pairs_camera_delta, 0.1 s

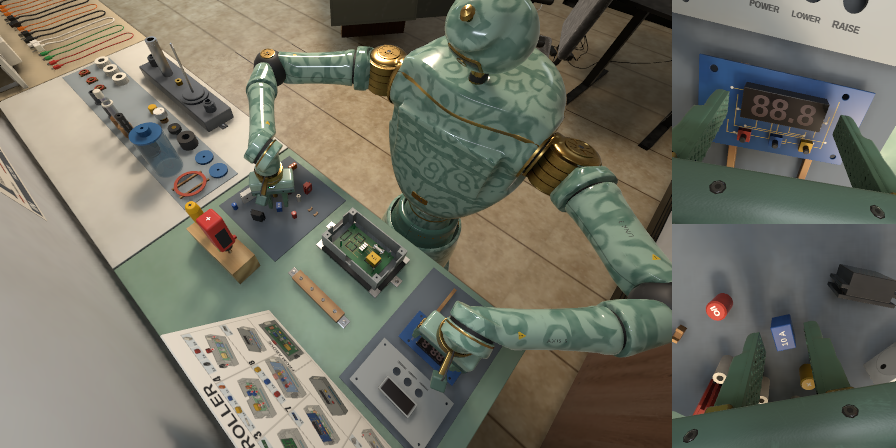R -167 -61 875, 0 51 86, -99 11 -6, 33. L 218 274 664, 0 51 86, -71 -60 36, 86. Base. Camera 1616, 0 -51 -86

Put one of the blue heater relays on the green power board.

R: position x=+0 y=+5 z=+8 rotation rx=-0.1 ry=+0.0 rz=+0.0 | L: position x=+0 y=+0 z=+0 | base forward=+0 left=+0 turn_left=+0.0
